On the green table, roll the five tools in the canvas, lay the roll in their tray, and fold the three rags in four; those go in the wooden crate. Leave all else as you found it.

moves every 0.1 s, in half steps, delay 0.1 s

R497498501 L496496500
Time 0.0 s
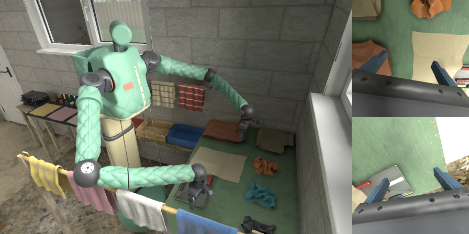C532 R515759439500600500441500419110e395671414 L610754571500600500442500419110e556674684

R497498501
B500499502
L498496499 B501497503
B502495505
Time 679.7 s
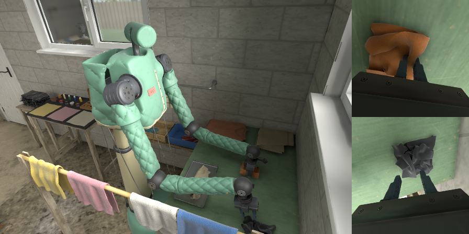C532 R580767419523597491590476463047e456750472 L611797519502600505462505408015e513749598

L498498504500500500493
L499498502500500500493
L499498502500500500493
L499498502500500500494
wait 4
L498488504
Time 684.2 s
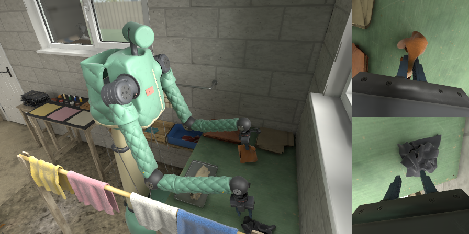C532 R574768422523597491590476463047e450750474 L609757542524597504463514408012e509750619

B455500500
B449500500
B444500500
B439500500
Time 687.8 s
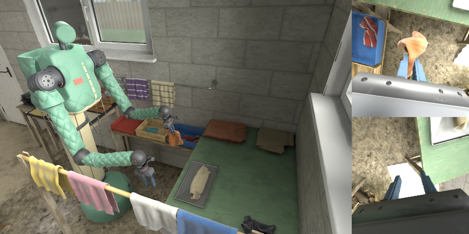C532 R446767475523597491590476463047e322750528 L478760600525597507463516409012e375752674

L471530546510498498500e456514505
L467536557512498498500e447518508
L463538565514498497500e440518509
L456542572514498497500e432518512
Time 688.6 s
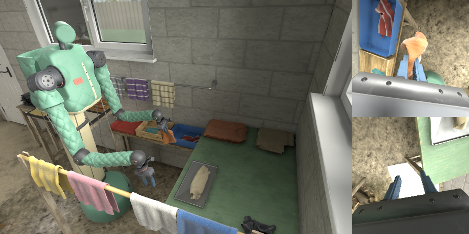C532 R446767475523597491590476463047e322750528 L462776628527593525466534412013e345759681

L440534598516498498500e410506518
L438528599516498498500e410504516
L438522598516498498500e413500515
L437520597516498498500e413496515
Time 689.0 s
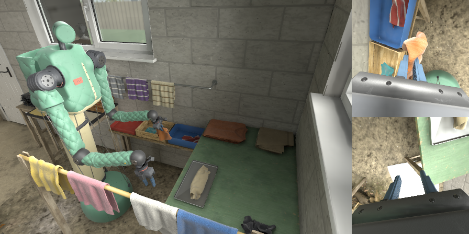C532 R446767475523597491590476463047e322750528 L449783648528589535467543416013e324760685

L439516591516498498500e420492514
L440512589514498497500e420490514
L444506585513498499500e427490512
L444504578512498498500e432488510
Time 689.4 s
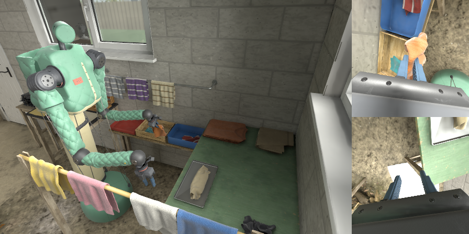C532 R446767475523597491590476463047e322750528 L439786665528586543469551420013e310758688

L450502570509500499500e441488510
L455500563509500499500e449488508
L462498553509500499500e458488506
L468496543507498499500e468490504
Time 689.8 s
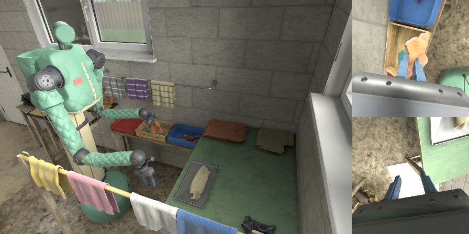C532 R446767475523597491590476463047e322750528 L428786680528582550469557424013e293755691

L476494531e478494501
L482496521503500499500e487496501
L491498511e496500498
L496498505502500501500
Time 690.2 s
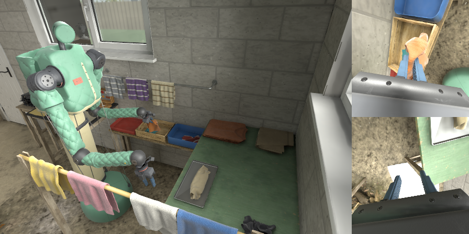C532 R446767475523597491590476463047e322750528 L425786684529581552470559425013e289753692

hold
hold
hold
hold
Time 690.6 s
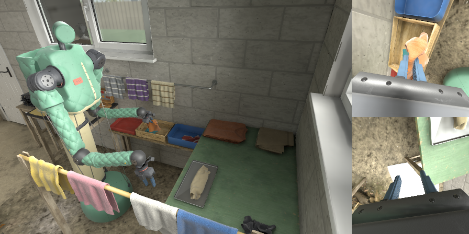C532 R446767475523597491590476463047e322750528 L425786685528581552470559425013e288753692

hold
hold
hold
L517510522503500499500
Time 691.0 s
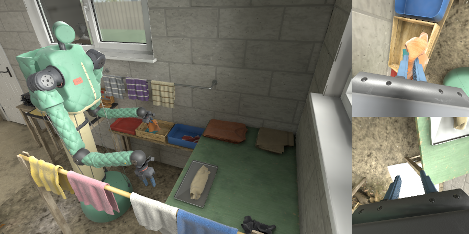C532 R446767475523597491590476463047e322750528 L425786685528581552469559425013e288753692

L533522545507498499500
L539528556510498498500
L539526556510498498500
L534524554510500498500
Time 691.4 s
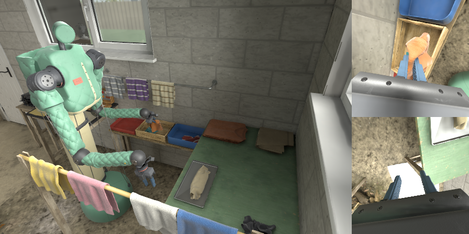C532 R446767475523597491590476463047e322750528 L432791695528577557471564429013e294755696

L531522550510500498500
L528522551510498498500
L523522547508498497500
L521522548507498499500
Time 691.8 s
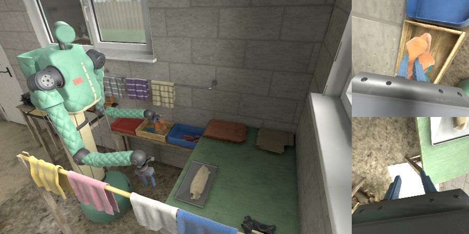C532 R446767475523597491590476463047e322750528 L438797705529573562473569433013e300755701

L517522547
L517524547503500499500
L516522544503500499500e525498524
L516522544504498500500
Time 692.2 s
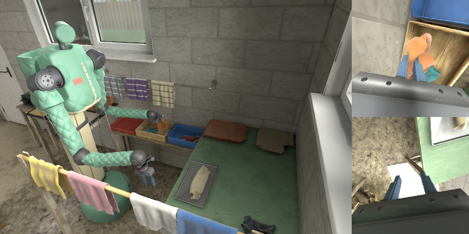C532 R446767475523597491590476463047e322750528 L442802713529571564473570434013e302755704

L515520541
L513522540503498499500
L514520539503500499500
L512518533504500500500
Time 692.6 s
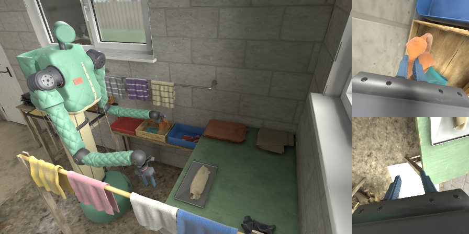C532 R446767475523597491590476463047e322750528 L446807723528569567474572436013e307754708

L510518528
L509518525
L507518525499498502500
L507518525497498501500
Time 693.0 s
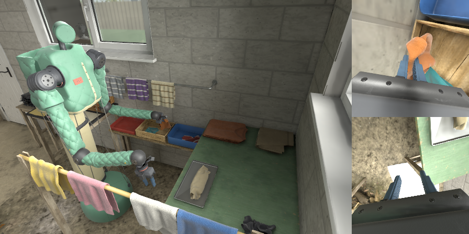C532 R446767475523597491590476463047e322750528 L448812729527569567474573437013e310754710

L508518523497500501500
L507516520
L505516518497500501500
L504516511
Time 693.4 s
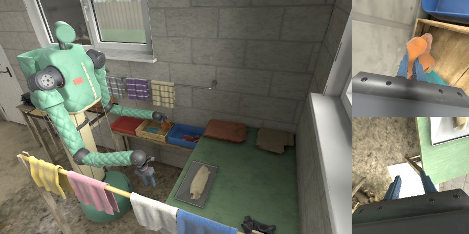C532 R446767475523597491590476463047e322750528 L450816733527570566474572435013e312754712

L502518505497500501500
L498520499495500502500
L495516496492500503500
L495510496493500501500
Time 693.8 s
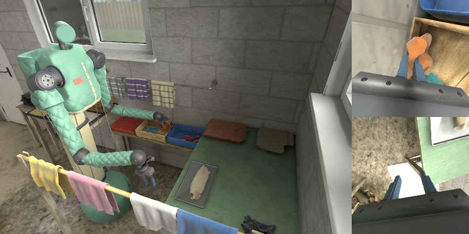C532 R446767475523597491590476463047e322750528 L450820734525573564473569433013e313754712

hold
hold
hold
hold
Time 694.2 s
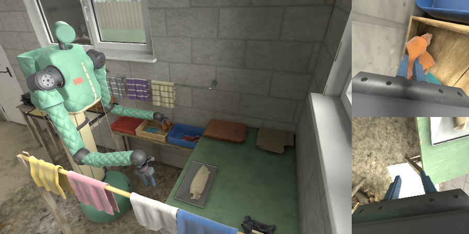C532 R446767475523597491590476463047e322750528 L450821734525574563473568432013e313754711

hold
L496496498
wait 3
L496506494497500503500
L496514489492500503500
L495518487489500504500
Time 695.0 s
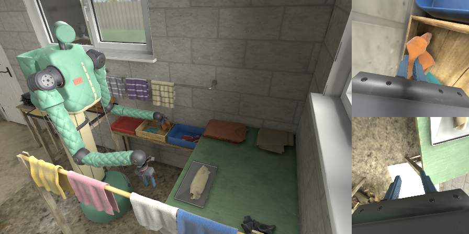C532 R446767475523597491590476463047e322750528 L450822733525575562472566431013e313755711

L493518486489500504500
L491516485489500504500
L491514485488500503500
L490512483488500503500
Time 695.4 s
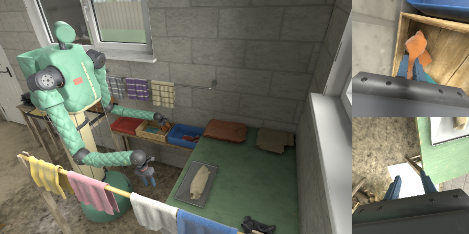C532 R446767475523597491590476463047e322750528 L449827730522580555470560426013e313755710

L491512481489500504500
L492512479489500504500
L492512479489500504500
L489512480489500504500
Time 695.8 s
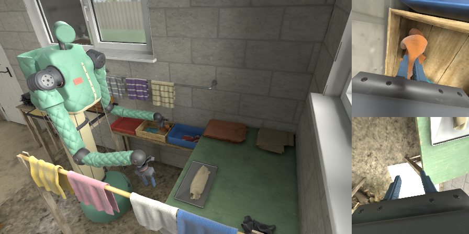C532 R446767475523597491590476463047e322750528 L447830726520585549468553421013e313755708

L491512481489500504500
L491512481487500505500
L491510481487500505500
L489510480487500505500
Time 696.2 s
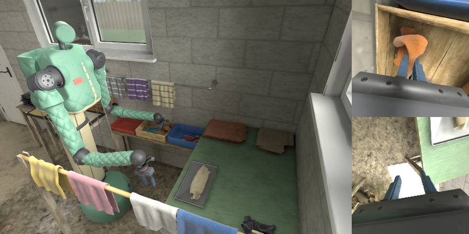C532 R446767475523597491590476463047e322750528 L445833722517590541467545417013e313756707

L489512480488500503500
L492512479487500505500
L492510479487500505500
L492510479487500505500
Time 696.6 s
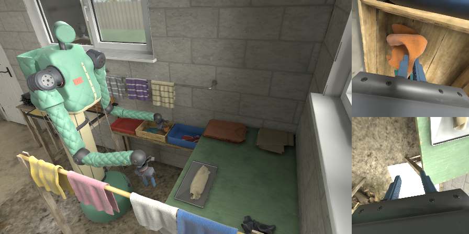C532 R446767475523597491590476463047e322750528 L444836718513593533465536413013e314756706

L489510480488500503500
L491508481488500503500
L491508481487500505500
L490510478484500506500
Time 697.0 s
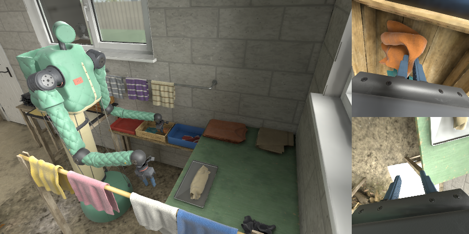C532 R446767475523597491590476463047e322750528 L442839714510596524464526411012e314756705

L490510478484500506500
L490510478484500506500
L491508481487500505500
L492502488492500503500
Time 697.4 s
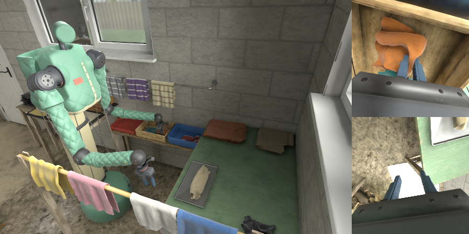C532 R446767475523597491590476463047e322750528 L441841710506599515463516408012e314756704

hold
hold
hold
L499502497497500501538
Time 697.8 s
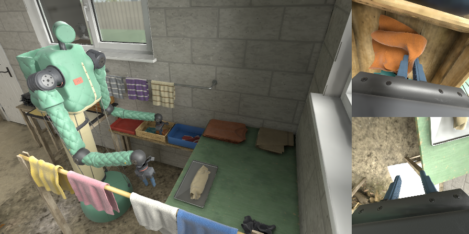C532 R446767475523597491590476463047e322750528 L440842709505599511463512408012e314757703

L498504495492500503500
L496504494489500504500
L494502493492500503500
L494500493
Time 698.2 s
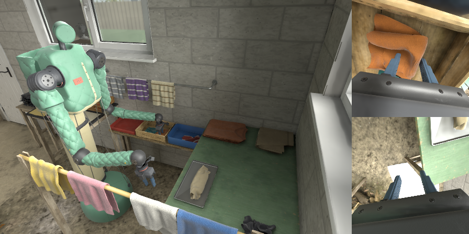C532 R446767475523597491590476463047e322750528 L439843708502600506463506407050e316757703

L495496491
L495496491
L495496491
L495496491
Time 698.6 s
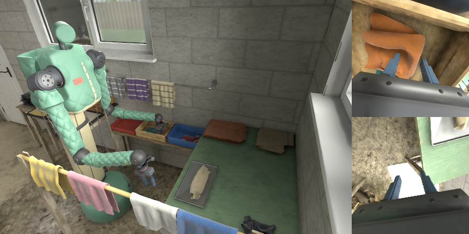C532 R446767475523597491590476463047e322750528 L439843706502600505463506407050e315757703

L495494491
L496490494
L496482494
L496472494
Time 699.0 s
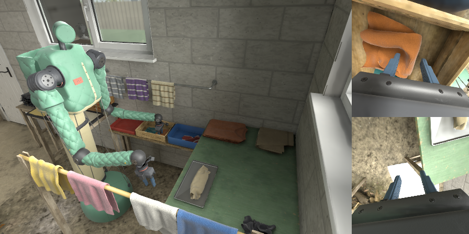C532 R446767475523597491590476463047e322750528 L438841705502600505463506407050e314757702

L496466494
L496460494503506499500
L497456492507510499500
L495452491510512498500
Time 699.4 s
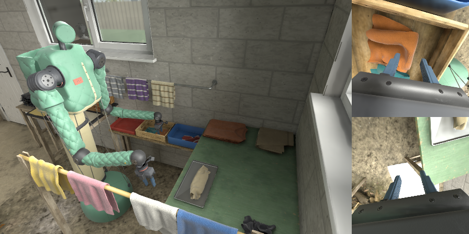C532 R446767475523597491590476463047e322750528 L438834703503600507459508409050e312756704

L495452491512512497500
L495454491512514497500
L495454491512514498500
L494456493515520500500
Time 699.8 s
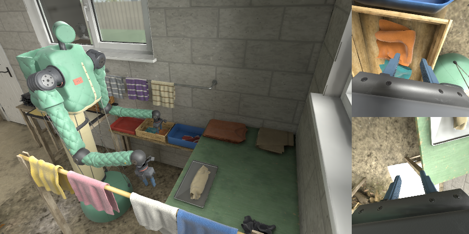C532 R446767475523597491590476463047e322750528 L437824702506599516451516414050e309755708

L492462494519524502500
L489464495523528503500
L489466495523528503500
L486468496523526503500
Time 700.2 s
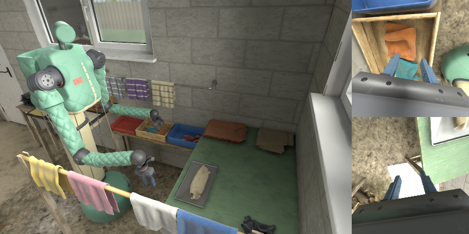C532 R446767475523597491590476463047e322750528 L435817700508595529436527429050e308753715

L486466498521526502500
L484468497523528503500
L484470497523528503500
L482472497522528505500
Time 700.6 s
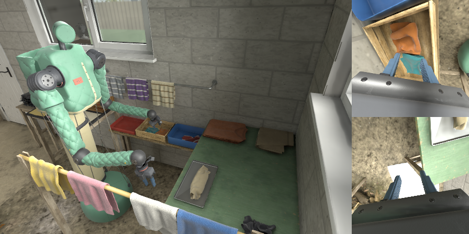C532 R446767475523597491590476463047e322750528 L433812700513591540424535445050e308750722

L479472498522526505500
L477474499523528503500
L479478498521526502500
L485486500513516501500
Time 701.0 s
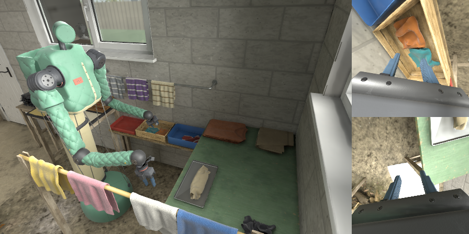C532 R446767475523597491590476463047e322750528 L428806700520583552414540470050e308745733

hold
hold
L501496498500500500500
Le503506488
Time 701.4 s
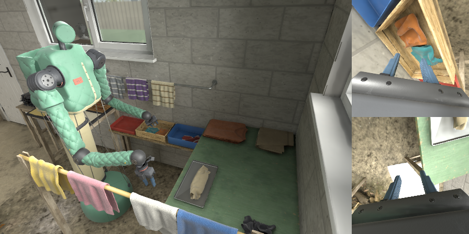C532 R446767475523597491590476463047e322750528 L428806700522582553413541473050e308745735

Le488514467
Le474522443
Le469526430
Le473524427
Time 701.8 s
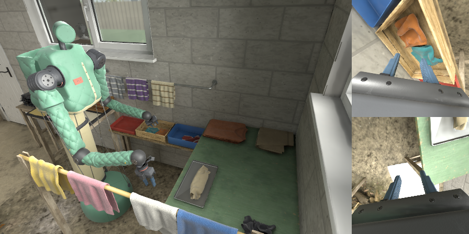C532 R446767475523597491590476463047e322750528 L428806700521582553413540473050e303748726

Le473522425
Le476520424
Le479520421
Le481518422
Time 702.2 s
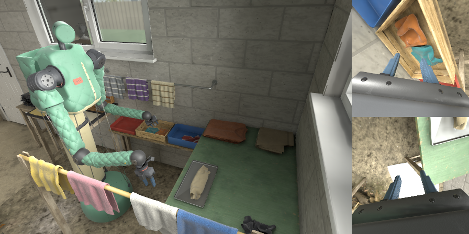C532 R446767475523597491590476463047e322749528 L428806699522582553413540473050e298751714

Le483516419
Le487514418
Le492510427
hold
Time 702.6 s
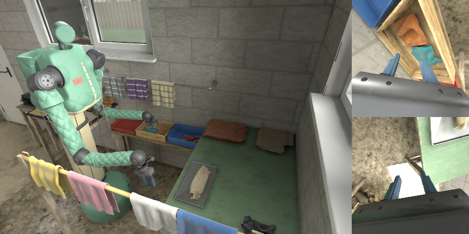C532 R446767475523597491590476463047e322750528 L428806699522582553413540473050e292754695

L497498501
hold
hold
hold
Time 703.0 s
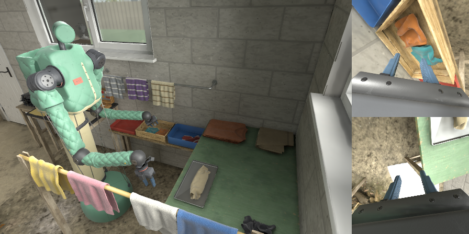C532 R446767475523597491590476463047e322750528 L428806699522582553413541473050e292754694

L499500502499502502493
L507510509499510508500
L514518519497520512500
L518524525496524515493
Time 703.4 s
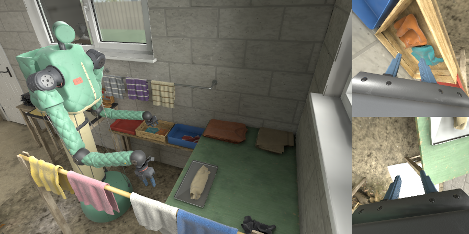C532 R446767475523597491590476463047e322750528 L429807701521583552410537477043e293754695

L517526527495524517500e533500545
L518526525495526517493e534498543
L515528526495526517500
L514526523496524515493
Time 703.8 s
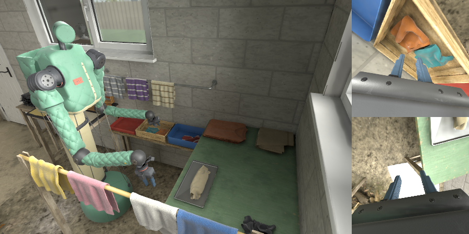C532 R446767475523597491590476463047e322749528 L433814706519588544403524495029e299753708

L516526524495526517500
L516526524495526517494
L514528523496524515500
L514528523492522514500
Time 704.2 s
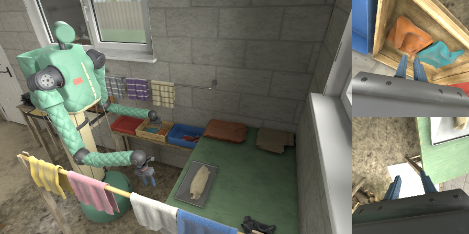C532 R446767475523597491590476463047e322749528 L436820711516591539401513510016e304752716

L515528526491520511500
L516528529489518510500
L515532526489516510500
L515530526489516510500
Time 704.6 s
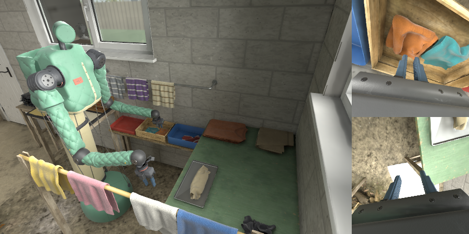C532 R446767475523597491590476463047e322749528 L440826717513594531403506523016e310749724

L512530523489518510500e534494523
L507528518487518510500
L503528512487516510500
L502522505493510506500
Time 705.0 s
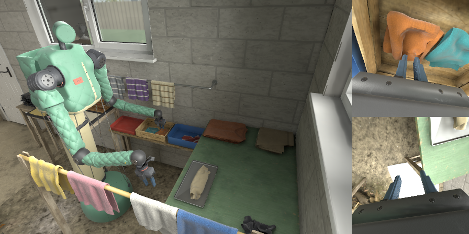C532 R446767475523597491590476463047e322750528 L442834721508598520407501536016e318747731

L499522502
L500520500
L499518502
L498518499
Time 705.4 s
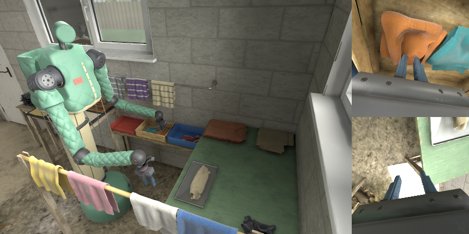C532 R446767475523597491590476463047e322750528 L443839722508598519407500538016e319747732

L497518501
L497516501
L498512499
L498506499
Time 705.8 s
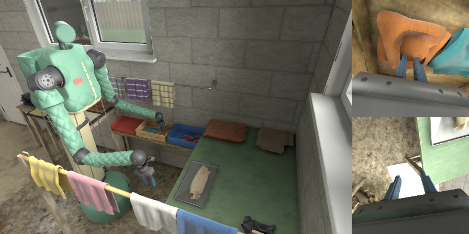C532 R446767475523597491590476463047e322750528 L443843722508598519407500538016e320748731

hold
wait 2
L501498498500500500540
L502498496500500500540
L503498497500500500540e510506487
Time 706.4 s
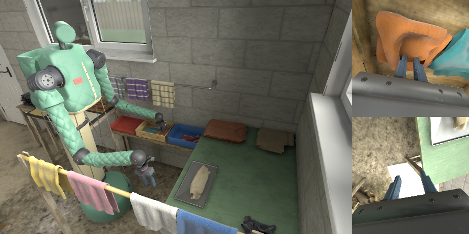C532 R446767475523597491590476463047e322750528 L443844722508598519407500538017e321748730

L503498497500500500540
L504498495500500500540
L503496497500500500533
hold
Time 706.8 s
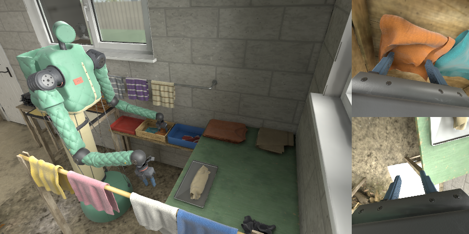C532 R446767475523597491590476463047e322749528 L444844721507598519407500538087e322749729

L500496500
hold
hold
hold
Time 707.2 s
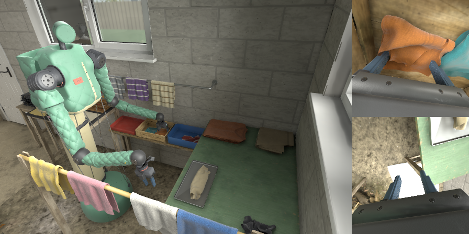C532 R446767475523597491590476463047e322749528 L445844721507598519407500538100e322749729

L496488498
L496478498
L498472499
L498472499
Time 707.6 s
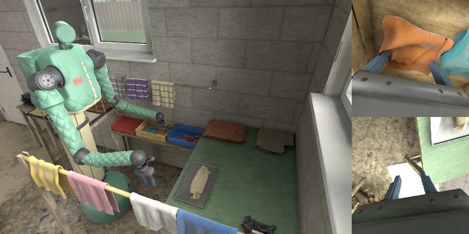C532 R446767475523597491590476463047e322749528 L444841721507598519407499538100e321748730

L499468497
L499466497
L499466497
L497464497501500498500
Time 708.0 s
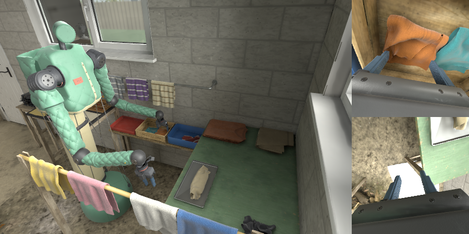C532 R446767475523597491590476463047e322749528 L444836721507598519407500538100e320747731

L492462492509498495500e489502495
L488458486517498492500e485504489
L482454475519498491500e480506485
L479450469521496492500
